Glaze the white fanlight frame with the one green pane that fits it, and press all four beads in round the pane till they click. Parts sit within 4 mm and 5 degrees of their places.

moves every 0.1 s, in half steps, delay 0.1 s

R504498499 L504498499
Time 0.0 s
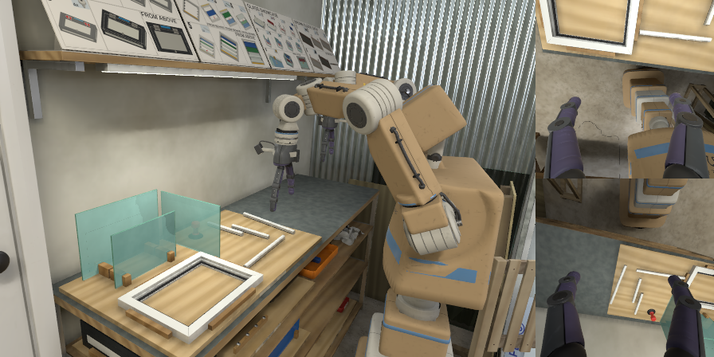C516 R556564563500600500463500407126t500426646i500574647e612507558 L512576473500600500537500593126t500575646i500426647e554511433

R504496499 L504496499
R504490499e496492499 L502488500e501492504
R504480499e496482501 L502478500e503480503
R504468499e496472501 L504468499e503470503
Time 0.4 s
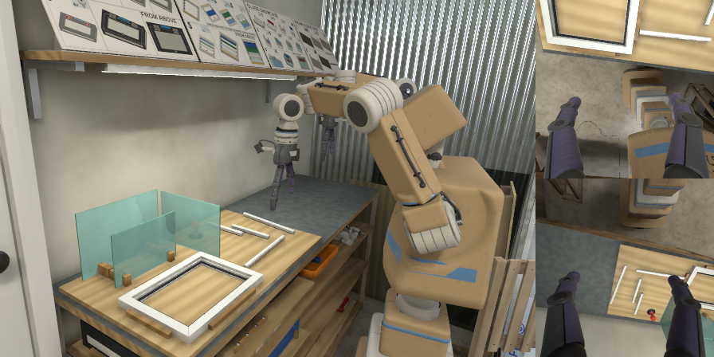C516 R556562563500600500463500407126t500426646i500574647e612505558 L512574473500600500537500593126t500575646i500426647e554509434

R502460500e495464497 L504460499e503462503
R502452500e497458495 L504452499e503456505
R502446500e497456486 L502446500e506454509
R504442499e498456480 L502442500e511452512
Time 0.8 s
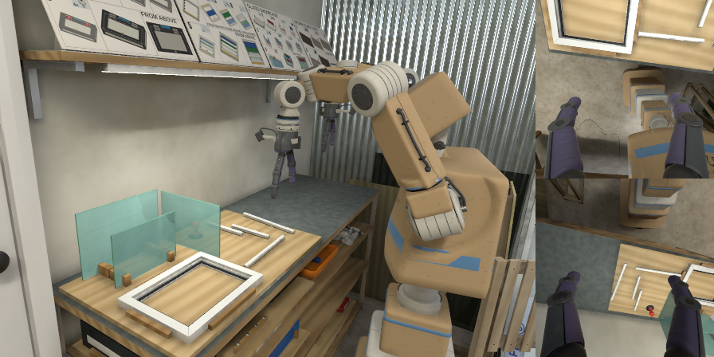C516 R556553563500600500463500407126t500426646i500574647e612497556 L513565473500600500537500593126t500575646i500426647e556500434

R504444499e499456486 L502442500e509452512
R504450499e497458497 L504450499e504456507
R502454502e496458501 L502454500e501456504
R502452502e498456500 L502450500e501456506
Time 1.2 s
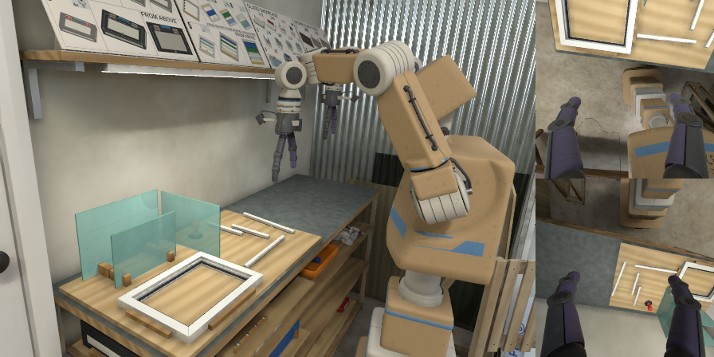C516 R556542563500600500463500407126t500426646i500574647e613487555 L512555473500600500537500593126t500575646i500426647e557490435

R502450500e500454500 L504448499e503454505
R502448500e500454500 L504450499e501454504
R504448499e498454500 L504450499e501454504
R502450500e496456501 L502450500e501454504
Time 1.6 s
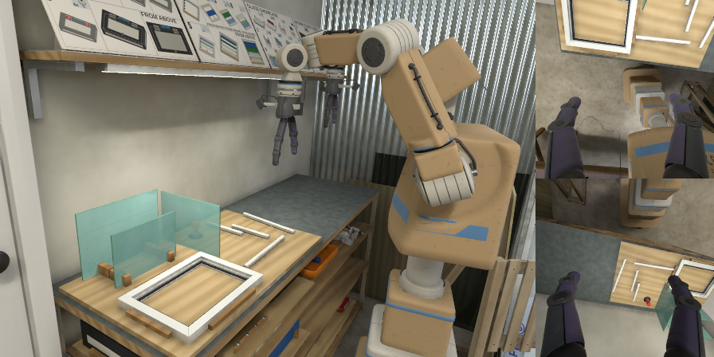C516 R556532563500600500463500407126t500426646i500574647e614477555 L513544473500600500537500593126t500575646i500426647e558480435

R502450500e496456499 L502450500e501454504
R502452500e496456499 L502452500e501456504
R504450499e496456499 L504452499e499456504
R504448499e498454500 L504448499e501454506
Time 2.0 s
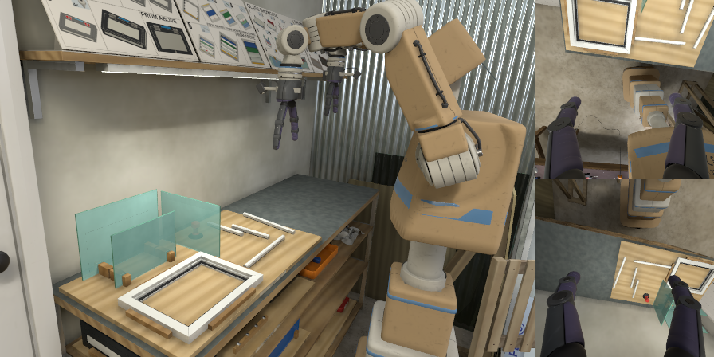C516 R556522563500600500463500407126t500426646i500574647e614467555 L512535473500600500537500593126t500575646i500426647e559470435

R502450500e496456501 L504450499e501454504
R502450502e496456499 L502450500e501454504
R502452502e494456499 L502452500e499456504
R502448500e496454499 L502450500e501454504
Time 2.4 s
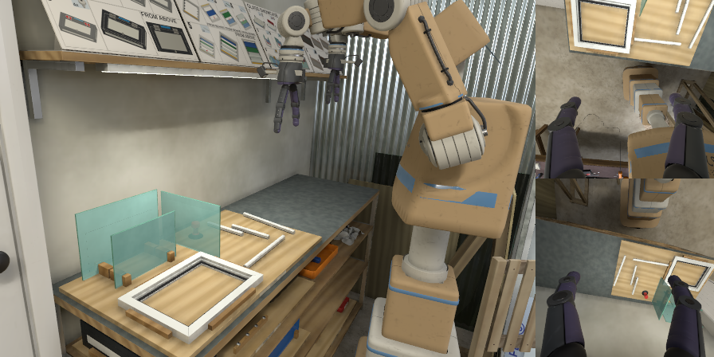C516 R556513563500600500463500407126t500426646i500574647e614457555 L512525473500600500537500593126t500575646i500426647e559460435

R504450499e496454499 L504450499e501454504
R504448499e496454499 L504448499e501452504
R504454499e494458499 L504452499e500454502
R502458500e491458504 L504458499e498454498
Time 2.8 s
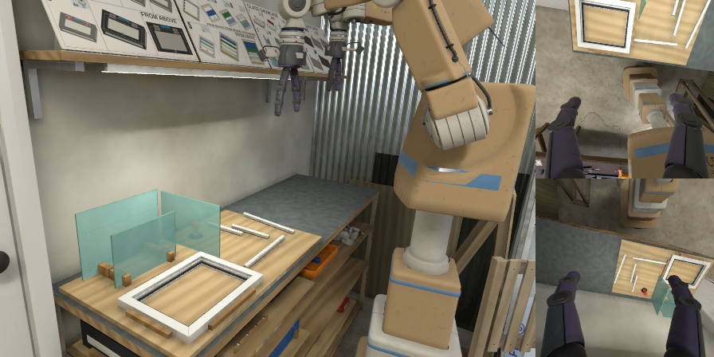C516 R556502563500600500463500407126t500426646i500574647e614447555 L512515473500600500537500593126t500575646i500426647e560449435

R502470500e492466510 L504470499e493464497
R504478499e495478507 L502478500e496476501
Re496492501
L504494499
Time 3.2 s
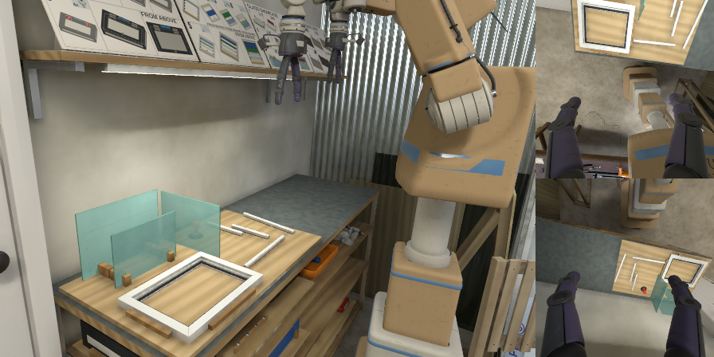C516 R556498563500600500463500407126t500426646i500574647e613442557 L512511473500600500537500593126t500575646i500426647e559443434

hold
R504496499
hold
hold
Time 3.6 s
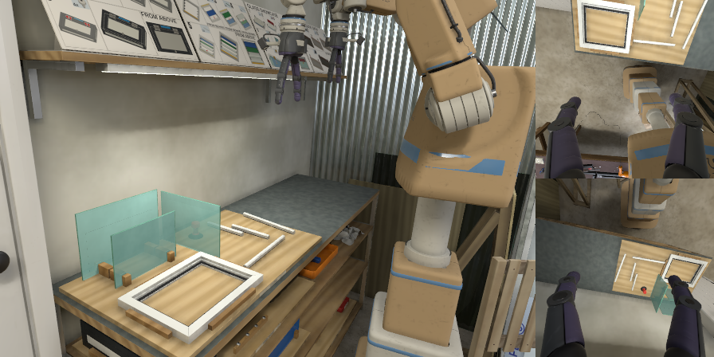C516 R556498563500600500463500407126t500426646i500574647e613442556 L512511473500600500537500593126t500575646i500426647e560443434

B500501505
B502502515
B503504529
B504507543
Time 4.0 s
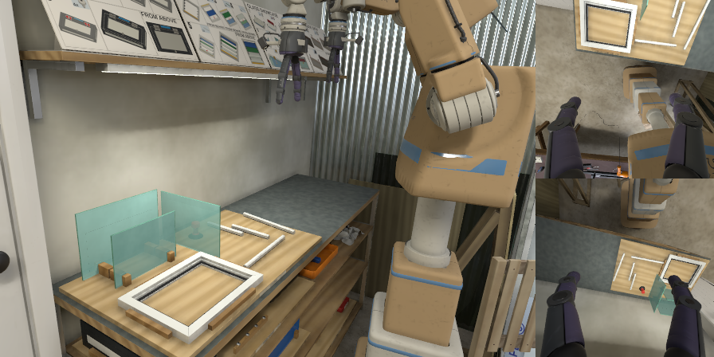C516 R553498560500600500466500406126t500426646i500574647e609442555 L512510469500600500533500594126t500575646i500426647e561443431

B506509557
B507511566
B507512574
B507513577
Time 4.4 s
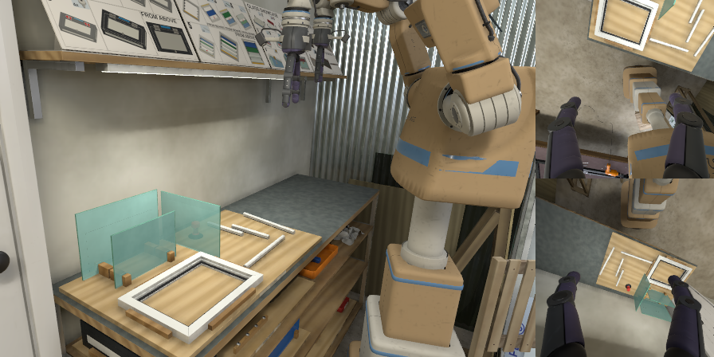C516 R536498543500600500484500401126t500426646i500574647e593442548 L513511446500600500516500599126t500575646i500426647e568443418

B508513579
B508512577
B507511572
B506511566
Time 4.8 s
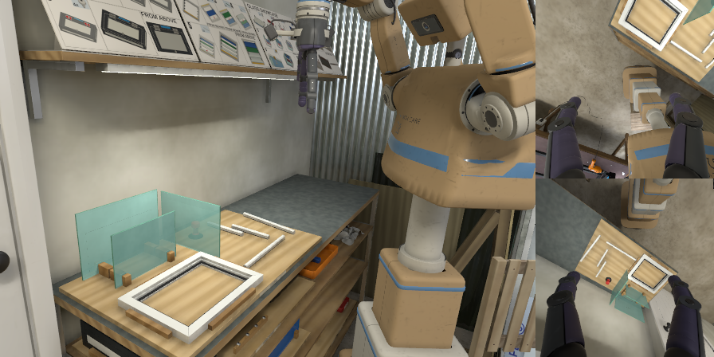C516 R522498519500600500506500400126t500426646i500574647e576442537 L520511419500600500494500600126t500575646i500426647e579443404

B505509555
B504506541
B503504527
B502503514
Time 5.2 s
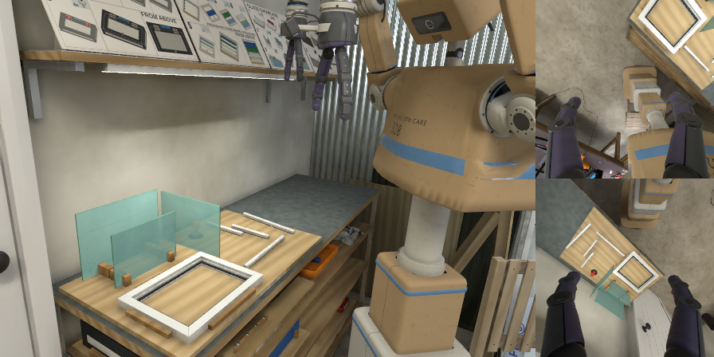C516 R516498503500600500518500402126t500426646i500574647e568442528 L527511404500600500482500598126t500575646i500426647e588443397

B502501510
B504499517
B508499531
B511499545
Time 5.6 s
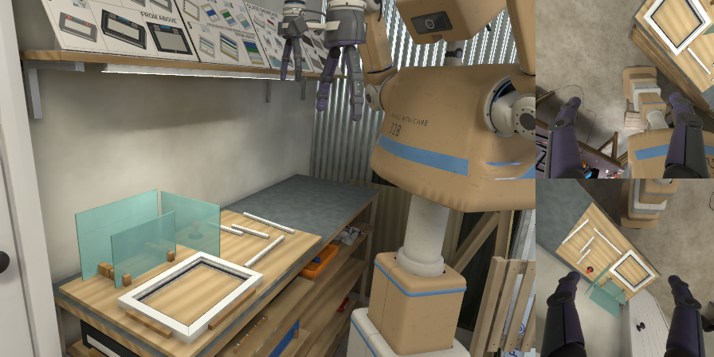C516 R513498498500600500524500403126t500426646i500574647e563442525 L529510400500600500476500597126t500575646i500426647e590443395

B514499557
B517498568
B519499574
B520499579
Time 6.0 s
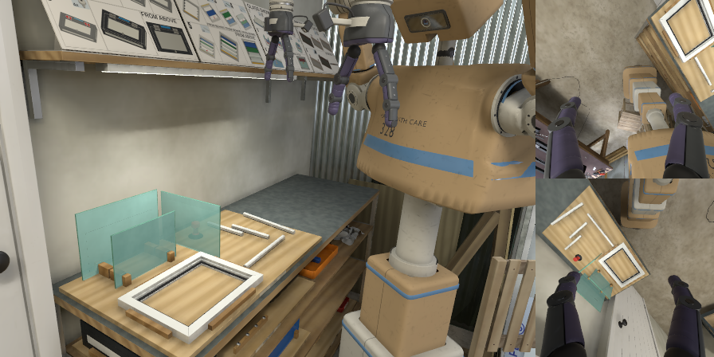C516 R503498478500600500541500409126t500426646i500574647e548442514 L537511384500600500459500591126t500575646i500426647e598443391

B519499577
B518499576
B517499571
B516499562
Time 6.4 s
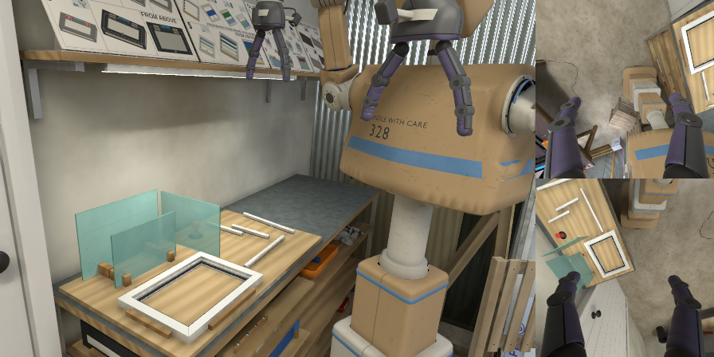C516 R498498453500600500559500420126t500426646i500574647e534442498 L551511368500600500440500580126t500575646i500426647e609443388

B514499554
B510499540
B506499526
hold
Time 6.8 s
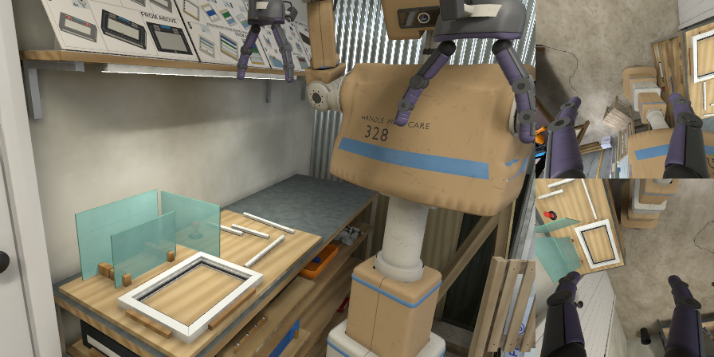C516 R497498438500600500569500428126t500426646i500574647e527442487 L560511361500600500431500572126t500575646i500426647e616443388

hold
hold
R500500502
hold
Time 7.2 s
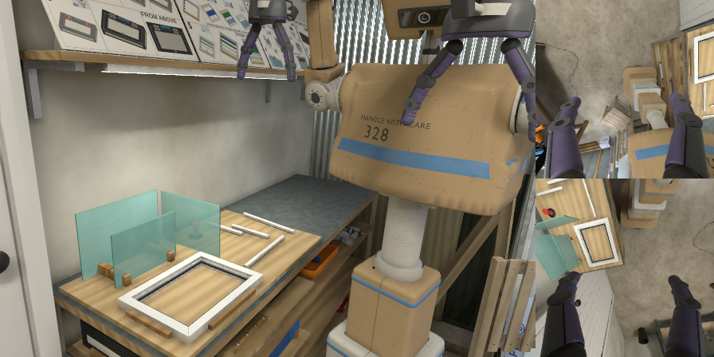C516 R497498438500600500569500428126t500426646i500574647e526442487 L561510361500600500431500572126t500575646i500426647e616443388

hold
hold
hold
R498506511500502500500t500505500i500494500
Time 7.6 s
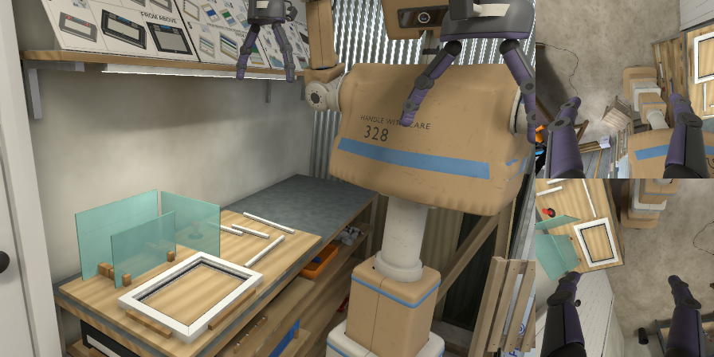C516 R497498438500600500569500428126t500426646i500574647e526442487 L560511361500600500431500572126t500575646i500426647e616443388

R491516516500504500500t500512500i500488500
R481530527498510502500t500511500i500489500e446500542
R471544535497514503500t500509499i500490499e434502563
R465556546495516505500t500507500i500489500
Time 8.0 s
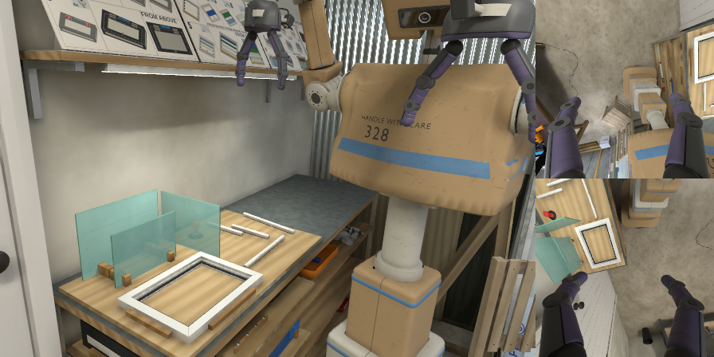C516 R493504442499600499565500424105t500439646i500560647e517442495 L560511361500600500431500572126t500575646i500426647e616443388

R460564554495518505500t500506500i500489500
R457568554497520505500t500506500i500488500
R458568552497520505500t500507500i500489500
R458568550497520505500t500507500i500489500
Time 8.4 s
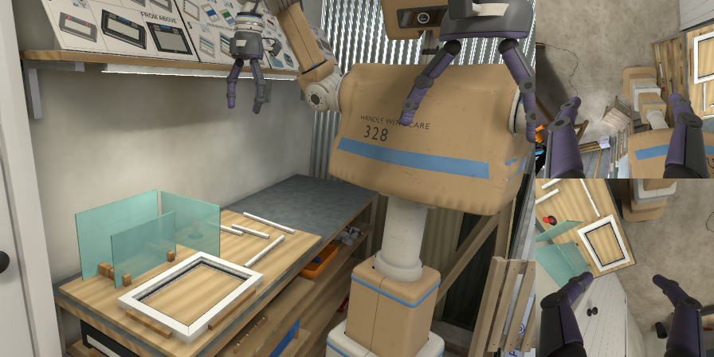C516 R484518452496600497554500416082t500447646i500546647e501447509 L560510361500600500431500572126t500575646i500426647e616443388

R460568550497520505500t500508500i500488500
R460566550497520505500t500508500i500488500
R460568550497520507500t500508500i500488500
R458568550497520507500t500508500i500488500
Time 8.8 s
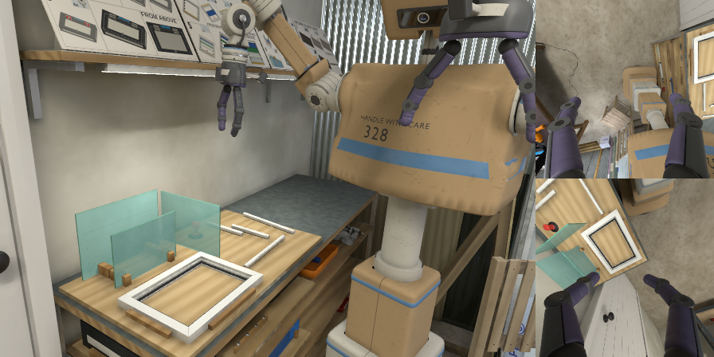C516 R475533462492600496541499409058t500457646i500532647e491456519 L560510361500600500431500572126t500575646i500426647e616443388

R456568551499520506500t500511500i500488500
R456568551499522506500t500512500i500494500
R457566548499522506500t500512500i500495500
R460566550499522506500t500512500e468554532
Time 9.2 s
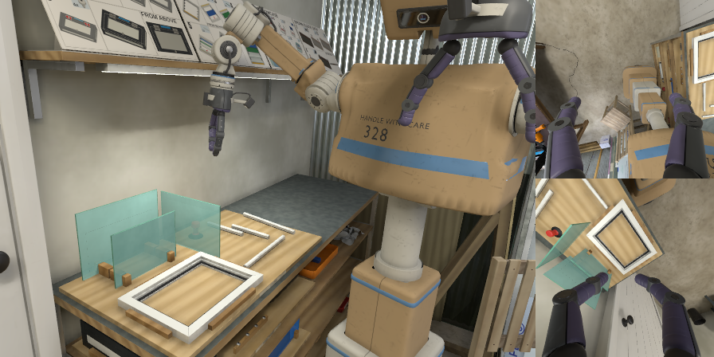C516 R465548473488599496527500404034t500471646i500522647e484465527 L560510361500600500431500572126t500575646i500426647e616443388

R460564550500522508500t500507498i500487496
R458564552500522508500t500504500i500499500
R459564554498524509500t500502500
R461562556498524509500
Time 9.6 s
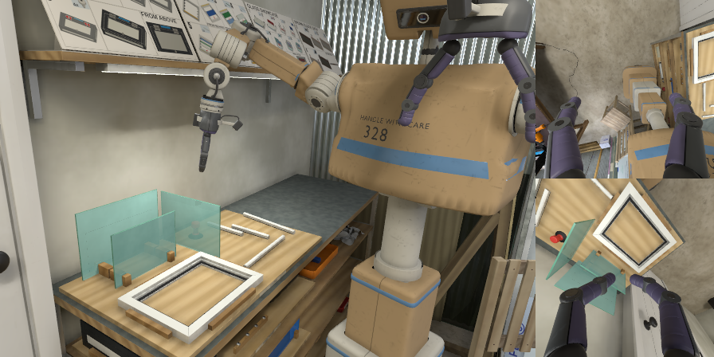C516 R455562483483599498511500401022t500479646i500518646e479476534 L560510361500600500431500572126t500575646i500426647e616443388

R462562559500526508500e484562532
R462558561502526508500i500501500e487566536
R465556565502526510500e492568539
R468552568500528510500e501562541
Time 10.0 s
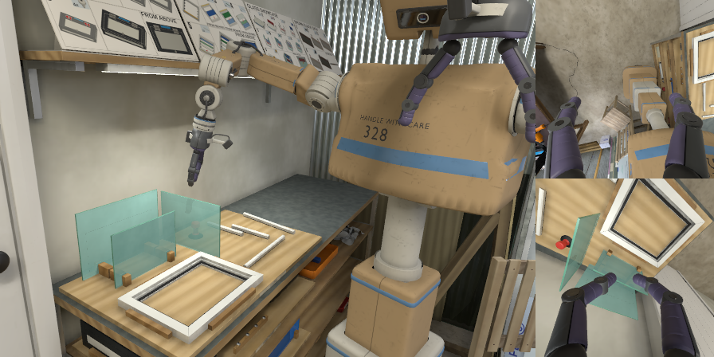C516 R447575496478598502493500400023t500480646i500520647e477489542 L560510361500600500431500572126t500575646i500426647e616443388

R471550574500530510500e507556541
R476546577502530510500e511552541
R479542580504528509500e515546542
R481536584504528509500e517546539
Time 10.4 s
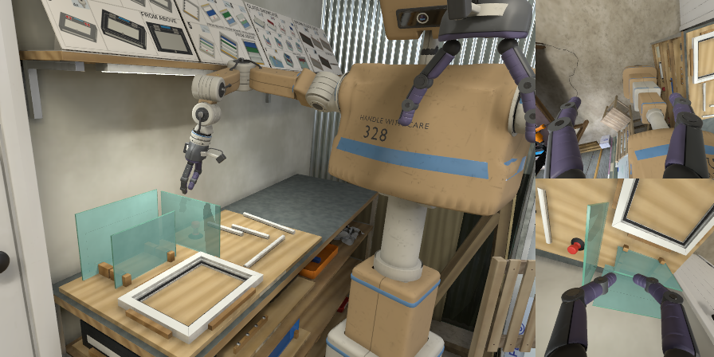C516 R441585512474596507473500404023t500480646i500520647e480500551 L560510361500600500431500572126t500575646i500426647e616443388

R486534585504530509500
R492528577502526508500
R494522567502522508500
R498512547503516505500
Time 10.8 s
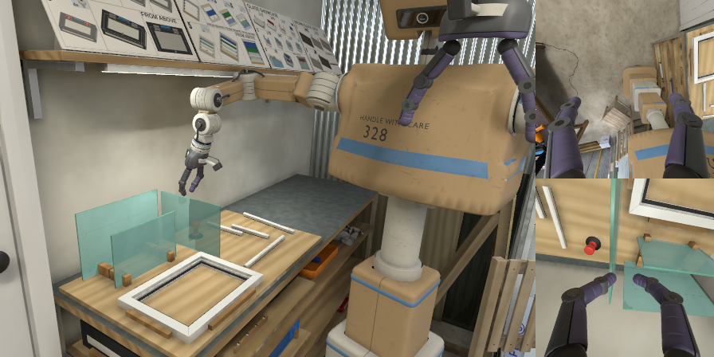C516 R438592528471595514455500410023t500480646i500520647e485507560 L560510361500600500431500572126t500575646i500426647e616443388

R501506533503512503500
R503500514
hold
hold
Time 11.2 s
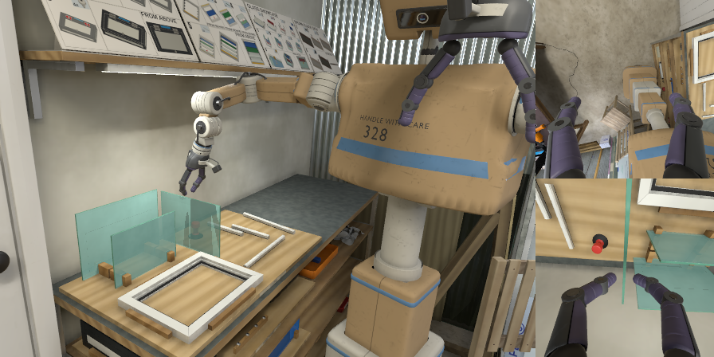C516 R438593532470594517451500413023t500480646i500520647e486508561 L560510361500600500431500572126t500575646i500426647e616443388

hold
hold
R504494501
R506492499
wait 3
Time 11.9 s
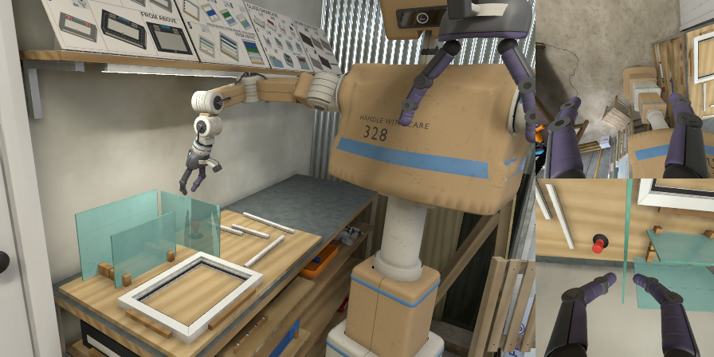C516 R438593532470594517451500413023t500480646i500520647e486508561 L560510361500600500431500572126t500575646i500426647e616443388

R502506502
R502516502
R502530502
R502538500
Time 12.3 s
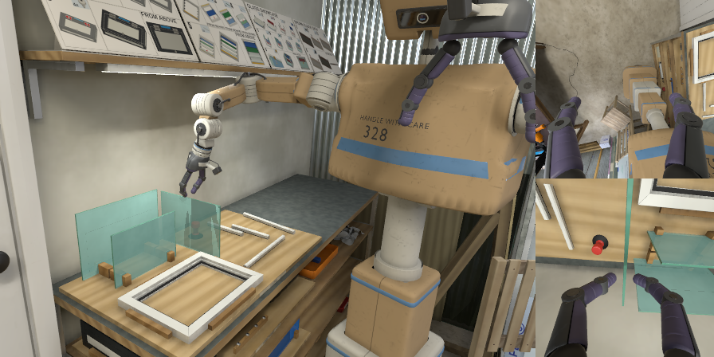C516 R438597532471594517451500413023t500480646i500520647e485509560 L560510361500600500431500572126t500575646i500426647e616443388

R502542502
R502538502500500502500e491510486 Le494502499
R504530501
R506520501500500500500
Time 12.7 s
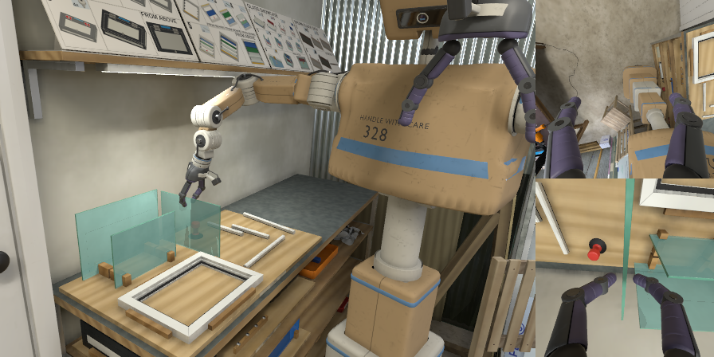C516 R438605533470594518451501413023t500480646i500520647e484510558 L560510361500600500431500572126t500575646i500426647e616443388

R502506500
hold
R504496499
hold
Rt500504500i500495500
hold
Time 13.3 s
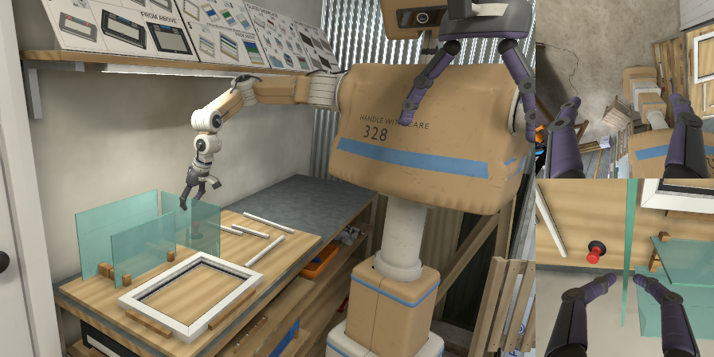C516 R438607533470594518451501413023t500480646i500520647e483510557 L560510361500600500431500572126t500575646i500426647e616443388

Rt500504500i500495500
Rt500504500i500495500
Rt500504500i500495500
Rt500504500i500495500
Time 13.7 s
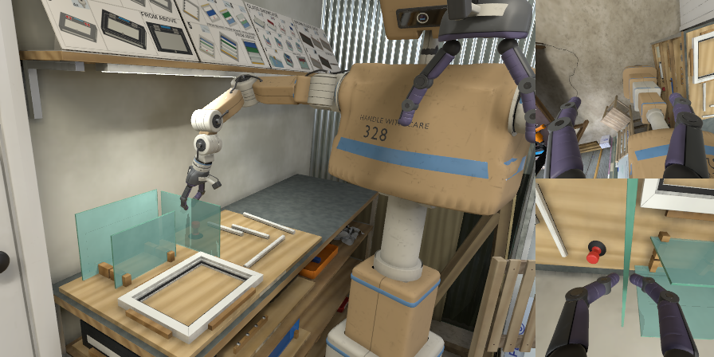C516 R438607533470594517451501413011t500485646i500513647e483510557 L560510361500600500431500572126t500575646i500426647e615443388

Rt500504500i500494500
Rt500504500i500494500
Rt500504500i500494499
Rt500505498i500491496
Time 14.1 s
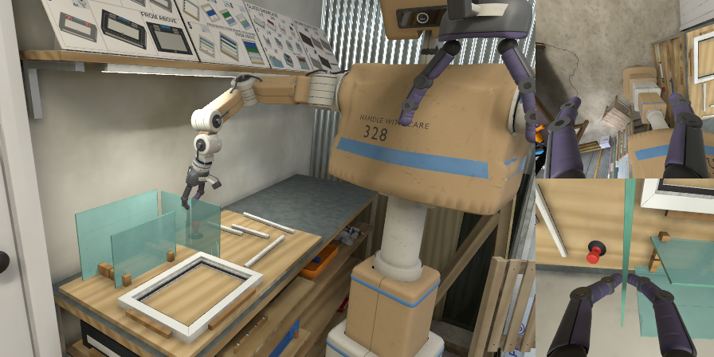C516 R438606533470594517451501413002t500490646i500508648e483510557 L560510361500600500431500572126t500575646i500426647e615443388

Rt500516491i500475485
Rt500526484i500463473
Rt500527482i500461470
Rt500527483i500460470
hold
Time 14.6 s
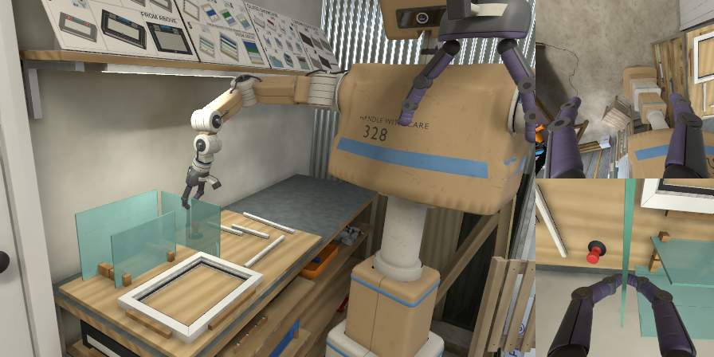C516 R437607533470594517451500413000t500492645i500507646e483510557 L560510361500600500431500572126t500575646i500426647e616443388

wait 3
R504494499
hold
hold
R504486499
R504478499
R506466501
R511460502500496500500
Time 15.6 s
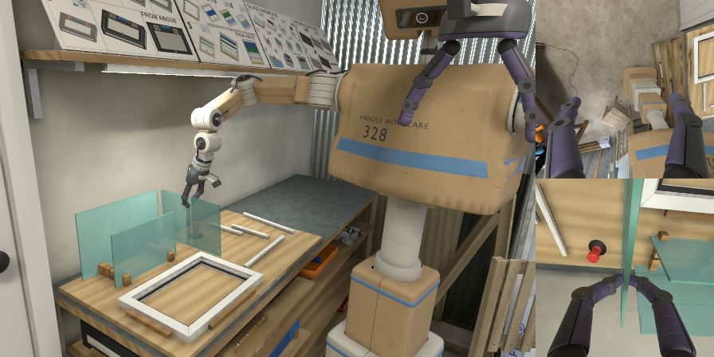C516 R438604533470594517451501413000t500492645i500507646e484510559 L560510361500600500431500572126t500575646i500426647e616443388

R522456506500490500500
R533462511500482500500
R549476518500474500500
R560490522500468500500
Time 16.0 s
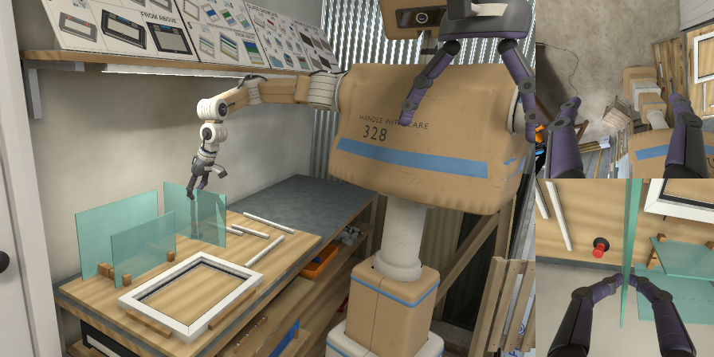C516 R443598535469594513461500408000t500492645i500507646e491511567 L560510361500600500431500572126t500575646i500426647e616443388

R564496521500464500500
R561498517500462500500
R558498512502462500500
R555496507502462500500
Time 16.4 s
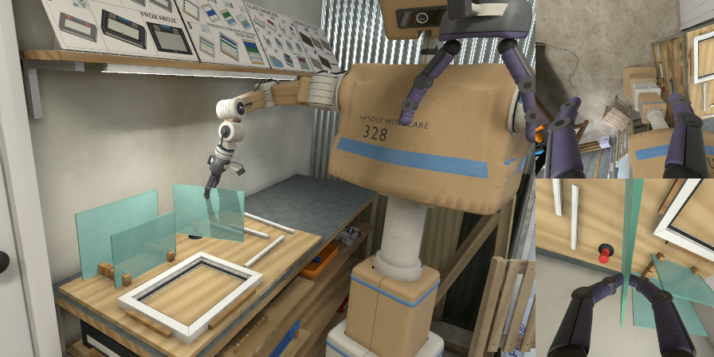C516 R456598538466594505487501401000t500492645i500507646e505513577 L560510361500600500431500572126t500575646i500426647e615443388

R549496500500460500500e559512528
R541494491498460500500e551514520
R534492476500460500500e529510512
R525492464500462500500
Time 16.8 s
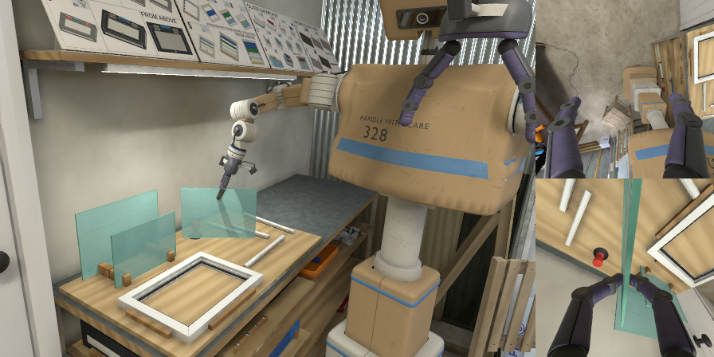C516 R464598536466594495516501401000t500492645i500507646e516516582 L560510361500600500431500572126t500575646i500426647e615444388

R513492448500462498500
R504492434500462498500
R495490419500460500500
R488490408500462500500
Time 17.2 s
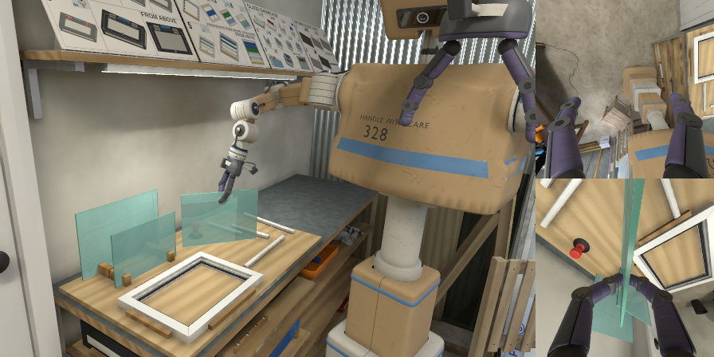C516 R464598523469594487542501409000t500492645i500507646e508514578 L560511361500600500431500572126t500575646i500426647e615444388

R480488400500462500500
R475488393498464500500
R474488391498464500500
R473488393500466500500
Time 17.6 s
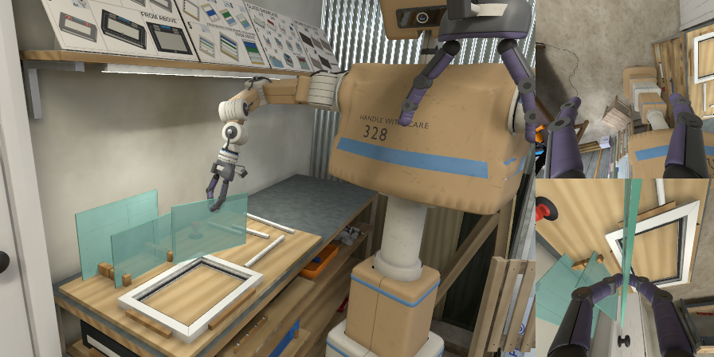C516 R459597501474594479564500423000t500492645i500507646e489510565 L560511361500600500431500572126t500575646i500426647e615443388

R473488395500466500500
R472486398498468500500e439478409
R474484407498472500500
R476484419498474502500
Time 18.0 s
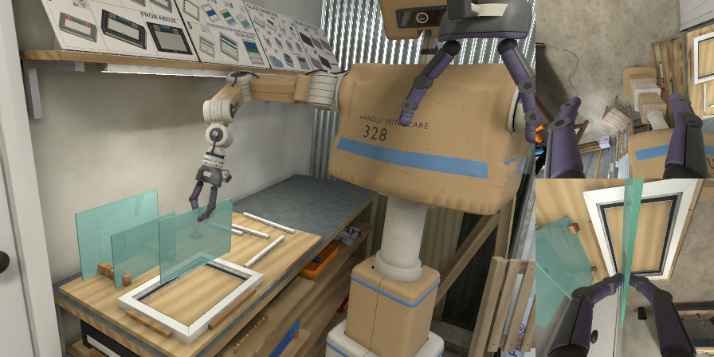C516 R452596480480594473580500440000t500492645i500507646e477506547 L560511361500600500431500572126t500575646i500426647e616443388

R488488445500482502500
R492488465498488500500
R499490484
hold
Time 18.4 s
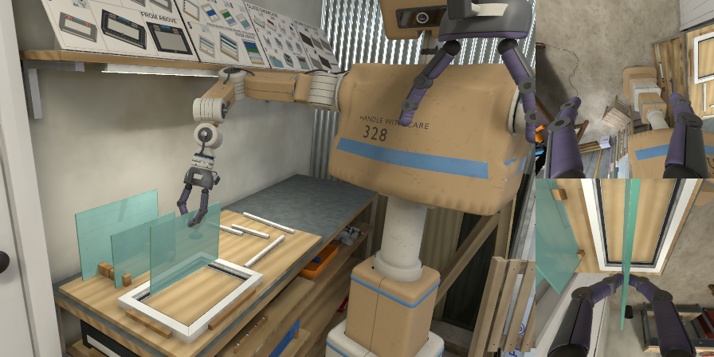C516 R450595471483594471585500448000t500492645i500507646e474505540 L560510361500600500431500572126t500575646i500426647e616443388

R504492501500500502500
hold
hold
hold
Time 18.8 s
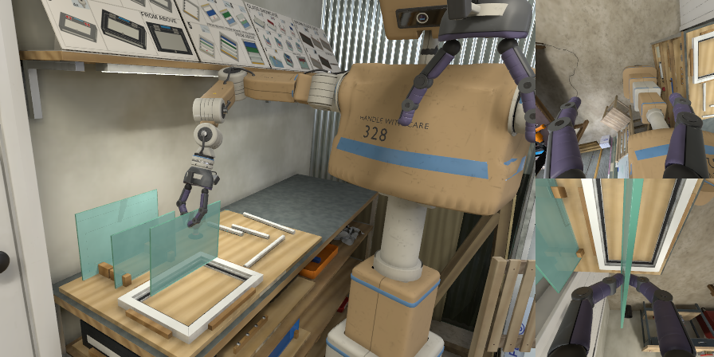C516 R450595471482594471585500448000t500492645i500507646e474505539 L560510361500600500431500572126t500575646i500426647e616443388

hold
R502496502
hold
hold
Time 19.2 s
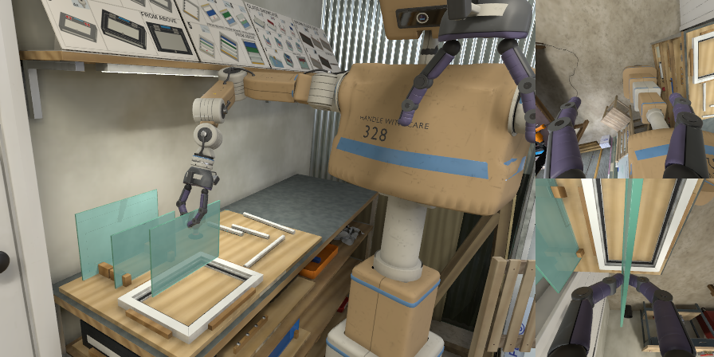C516 R450596471482594471585500448000t500492645i500507646e474505539 L560510361500600500431500572126t500575646i500426647e616443388

hold
R506500499500500500500t500525485i500463473
R507508496500498498500t500521488i500467478
R511518494499498496500t500519490i500470481
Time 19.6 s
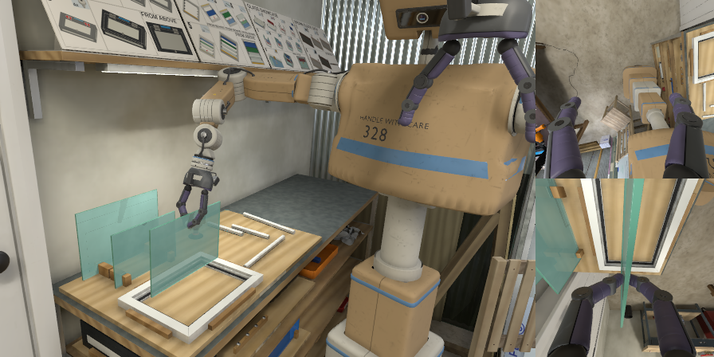C516 R450597471483594471586500448000t500492645i500507646e474506539 L560510361500600500431500572126t500575646i500426647e616443388

R513524493499498496500t500517491i500472483
R513528495t500516492i500474485
R515524495500500502500t500516492i500475486
R522516489504500509500t500515492i500476486
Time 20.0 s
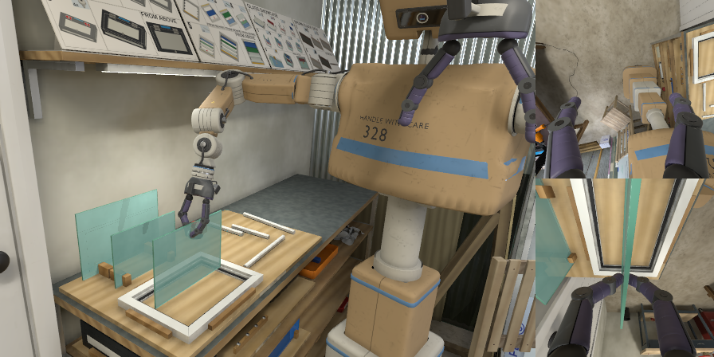C516 R452604470485594471586498449000t500491645i500507646e473508536 L560510361500600500431500572126t500575646i500426647e616443388

R533512483510502518500t500515493i500476487
R549512473516502527500t500514493i500477487
R559518469519502533500e484508381
R562526466522502534500i500477488
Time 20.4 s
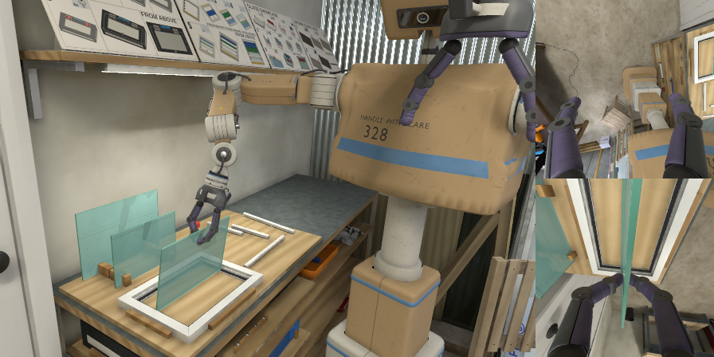C516 R460606464468593480584518449000t500492645i500507646e470509522 L561510361500600500431500572126t500575646i500426647e616443388

R561534468522502534500t500513494i500478488
R562536466522500534500i500477487
R562538466522498534500e575560306
R560548466519500531500e600564327
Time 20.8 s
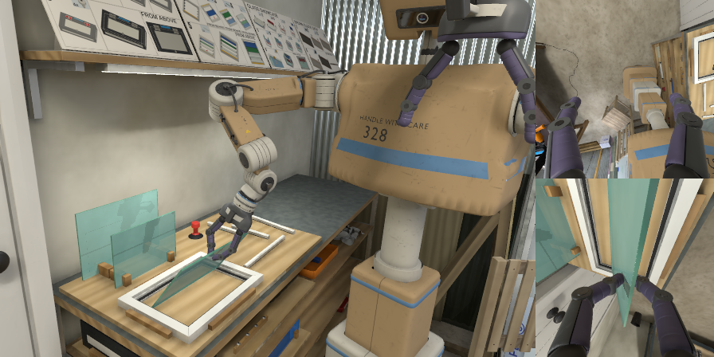C516 R471615458447585493577544454000t500492645i500508647e477519484 L560511361500600500431500572126t500575646i500426647e616443388

R556554467514500528500e608566364
R547558473511500522500
R539558481508500517500
R528554488506500511500
